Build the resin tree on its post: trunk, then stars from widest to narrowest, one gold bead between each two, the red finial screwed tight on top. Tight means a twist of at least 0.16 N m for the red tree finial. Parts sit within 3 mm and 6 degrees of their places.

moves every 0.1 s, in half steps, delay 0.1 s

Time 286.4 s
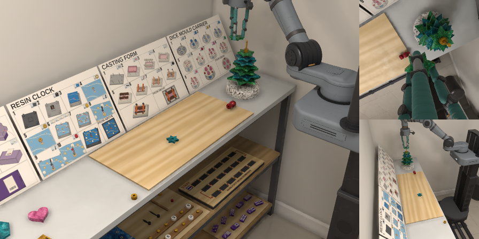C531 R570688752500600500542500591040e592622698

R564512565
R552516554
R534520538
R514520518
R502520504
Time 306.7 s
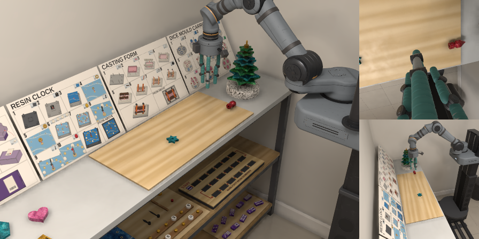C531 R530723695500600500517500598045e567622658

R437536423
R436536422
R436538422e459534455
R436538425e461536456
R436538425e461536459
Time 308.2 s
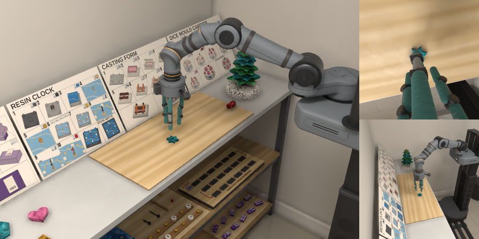C531 R495744654500600500517500599045e545643635

R503542500
R503558500
R501560498
R501550498
R500534500
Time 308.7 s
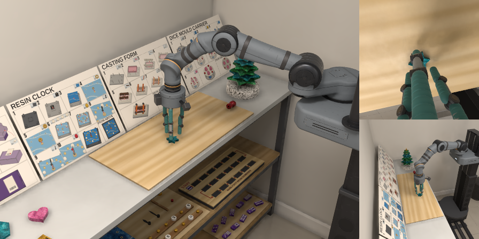C531 R495757654500600500517500599045e542651636

R500522500
R500516500
hold
hold
hold
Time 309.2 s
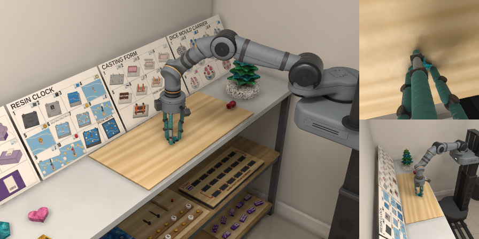C531 R495761654500600500517500599045e542654636

hold
R500500500500500500484
hold
hold
hold
hold
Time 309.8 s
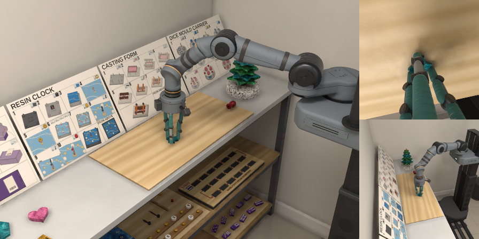C531 R495761654500600500517500599033e542654636

R500500500500500500493
hold
hold
R503488502
R505466506
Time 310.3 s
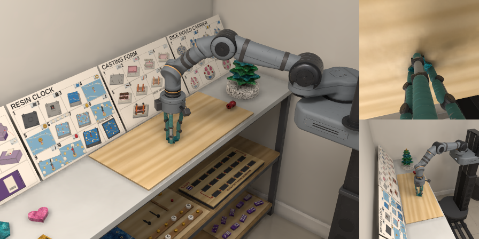C531 R496760654500600500517500599032e542653636

R518448523500498500500
R537442547
R551442565498496499500
R555444573500494497500e537454537
R557448575500494497500
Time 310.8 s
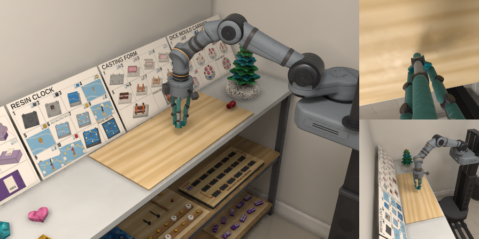C531 R505745667499600500514500599032e550639643

R556450572500494497500
R557450575500496497500
R558450576501496498500
R560452577501494498500
R558452576500494497500
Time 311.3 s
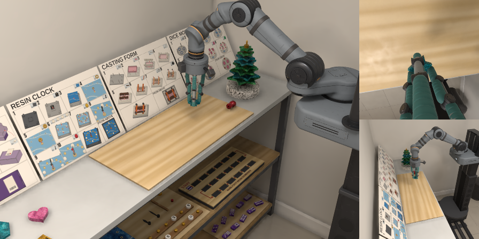C531 R521731687499600501509500600032e561627653

R556452576498494499500
R556454576500494500500
R558454576501496498500
R558452573501496498500
R557452575500494500500
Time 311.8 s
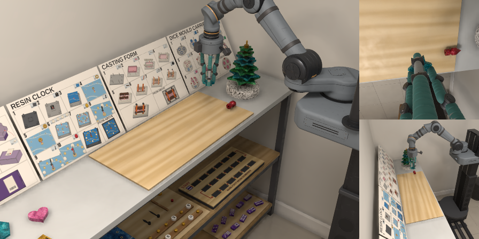C531 R537718707499600501504499600032e572620664

R556454576498494499500
R556454576498494499500e532498544
R557454577
R558454576501496498500
R557456577501494498500
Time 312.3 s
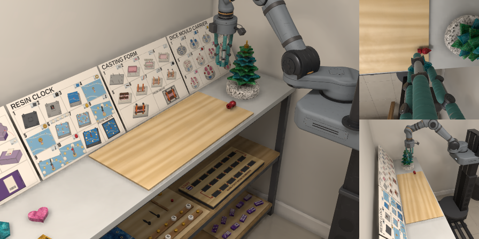C531 R553705727500600500499500600032e582618677

R557456577500494500500
R557454577500494500500
R557456575500494500500
R555458573500496500500
R547464565500496500500
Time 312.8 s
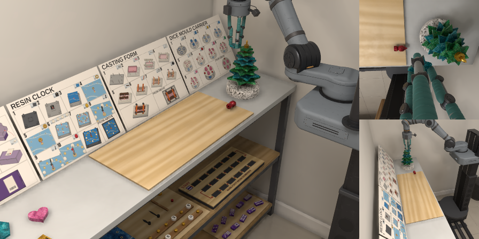C531 R569693747500600500493500600032e591619693

R534474548
R520484527502498501500
R506494509
hold
hold
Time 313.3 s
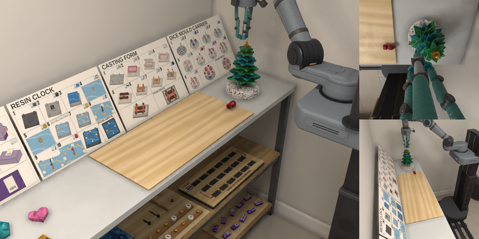C531 R574689754500600500492500600032e595621699

R500502500
R510502513
R527504535
R535510546
R534518545
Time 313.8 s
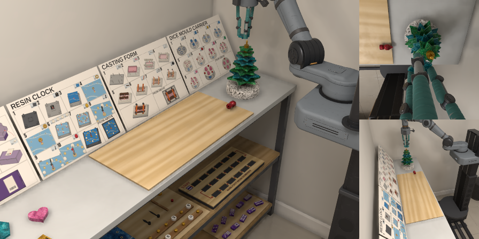C531 R579690760500600500492500600032e598624705

R523520532
R508520513
R499518502
R498518499
R500520500500500500500
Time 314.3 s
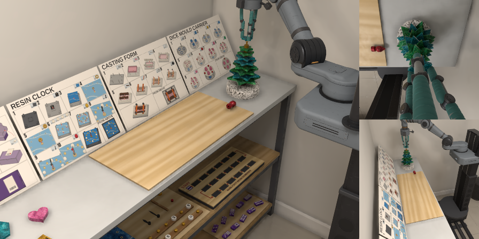C531 R582695764500600500492500600032e600626708

R502522501
R502522501
R500518500e494510498
R498510499
hold
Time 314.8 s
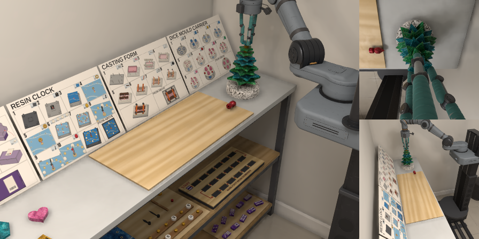C531 R582701764500600500492500600032e599628707

R500500500
hold
hold
R500500500500500500517
hold
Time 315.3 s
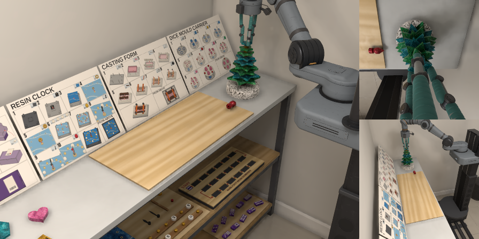C531 R582701764500600500492500600033e599628707

hold
hold
hold
hold
R500492500
R500474500
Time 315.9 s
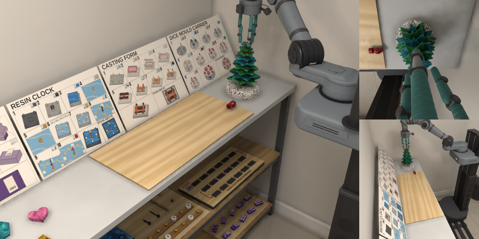C531 R582700764500600500492500600049e599628707

R500466493
R503474480
R503482465500504500500
R503488450500512500500
R502492447498530499500
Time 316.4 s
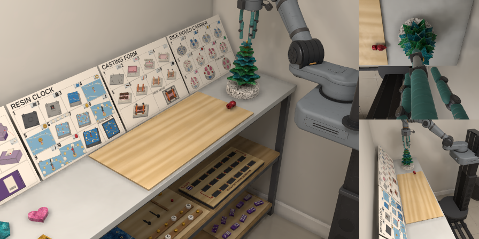C531 R582694759499600501494499600049e599621700

R501496451498552499500
R497504460498568499500
R492514464498570499500
R491522466498570499500e484504468
R491526468498572499500e484510471
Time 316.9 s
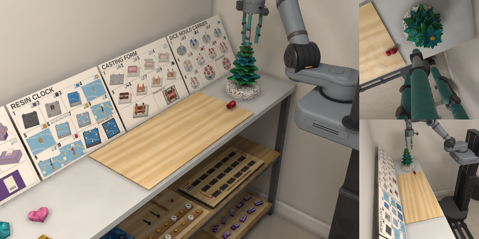C531 R581695747500600500546500589049e596618689

R489528472500572500500
R489530477500570500500
R488532479498570499500
R488532479498570499500
R487532480500570500500
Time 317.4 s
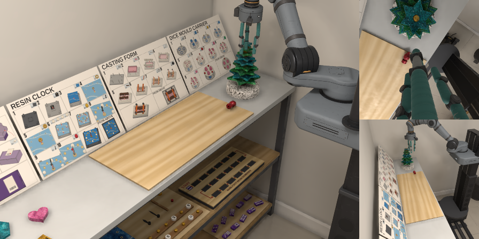C531 R578703740500600500591500541049e593620683

R489534482500570500500
R489534482500570500500
R489536484500572500500
R488536486500572500500e492524484
R488534486500570500500e491526488
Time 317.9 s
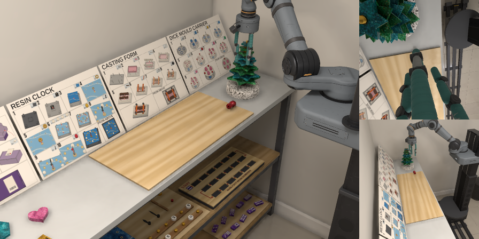C531 R575713736500600500597500475049e590625680

R489534484500570500500e492522487
R488536486501572498500
R488538486501570498500
R488536489500570500500
R490536490500570500500
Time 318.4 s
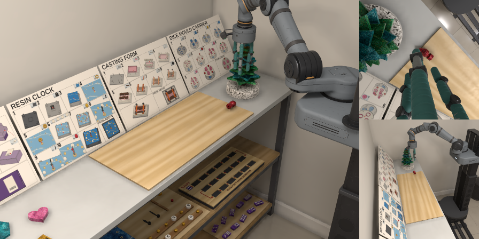C531 R572723732500600500561500421049e588631678

R491538488500572500500
R490536487500572500500
R488536489500570500500
R490538490500570500500
R490538493503570500500
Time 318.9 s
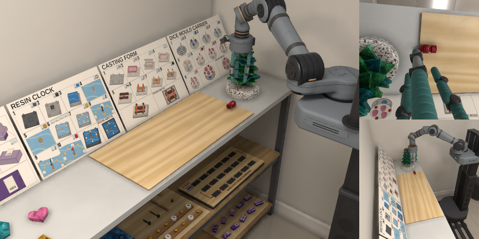C531 R569733729500600499498499400049e586638677

R490538493501568498500
R493538492500568500500e495538494
R494532495500558500500
R498522496500544500500
R500512500502526501500
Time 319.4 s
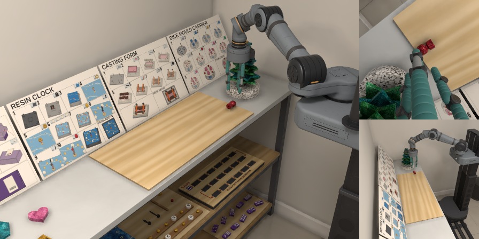C531 R567743727500600500442500418049e585645676

R502506501502510501500
R500502500500502500500
hold
hold
R503524500500498500500
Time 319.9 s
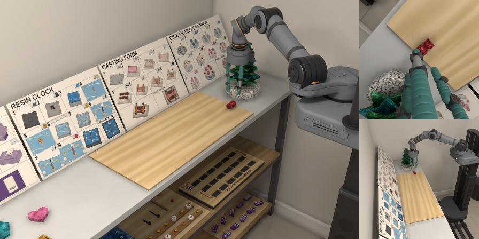C531 R567744727500600500436500424049e585646676

R506548499
R504556498500498500500
R502550501
R500542500
R500536500
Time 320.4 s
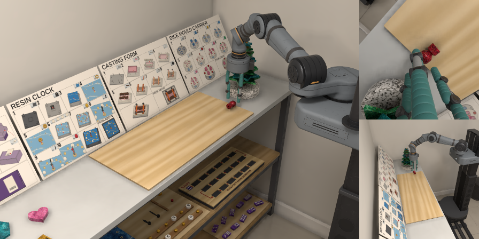C531 R568756727500600500437500423049e585654678

R500528500
R500520500
hold
R500502500
hold
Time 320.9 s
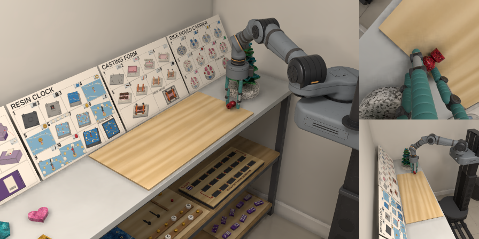C531 R567761727500600500437500423049e584657679

hold
R501500498
R500500497
R500500497
hold
hold
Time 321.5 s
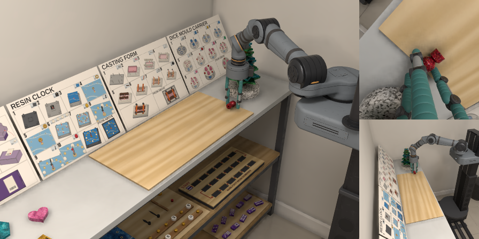C531 R567761727500600500437500423049e584657678

R500500500500500500482
hold
hold
hold
hold
hold
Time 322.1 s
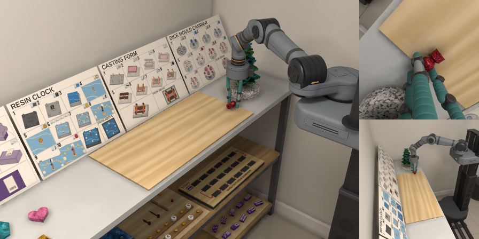C531 R567761727500600500437500423034e584657678

R500500500500498500500
R497492498500490500500
R492486494500478500500
R486484492500458500500
R484488491500442500500
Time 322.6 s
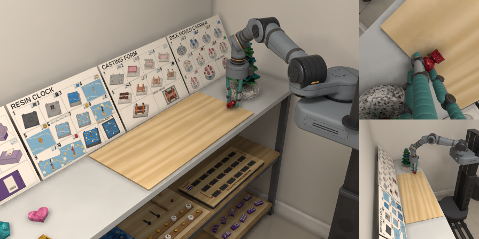C531 R566759726500600500447500415034e583655678

R481490488500434500500
R479492484502430501500
R474492481503430500500e488492476
R473492475503432500500
R471492471503432500500
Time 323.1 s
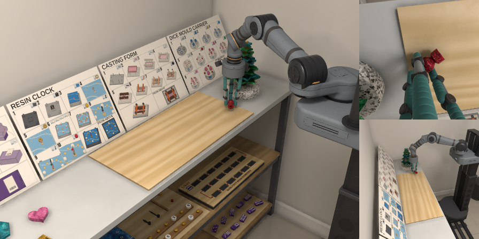C531 R560757722500600501507501400034e580652673

R468492469504432501500
R466494462505432504500
R464492458505432504500
R463492453506432505500
R460494450507432508500
